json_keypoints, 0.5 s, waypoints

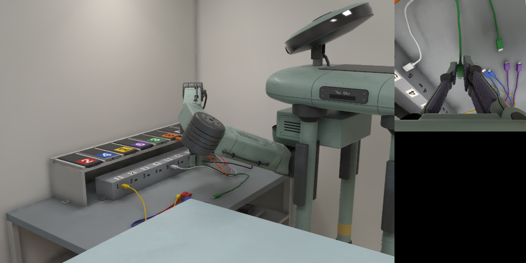R 572 88 105, 0 0 -100, -93 37 0, 12. Base. Camera -461 1153 570, 67 -70 -23, -73 -69 -2
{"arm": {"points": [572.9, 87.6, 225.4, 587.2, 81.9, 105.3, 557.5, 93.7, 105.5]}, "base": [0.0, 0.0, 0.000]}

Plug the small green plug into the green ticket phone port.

{"arm": {"points": [648.9, 70.6, 255.1, 654.8, 62.8, 135.0, 643.2, 79.2, 135.1]}, "base": [0.2, 0.0, 0.000]}
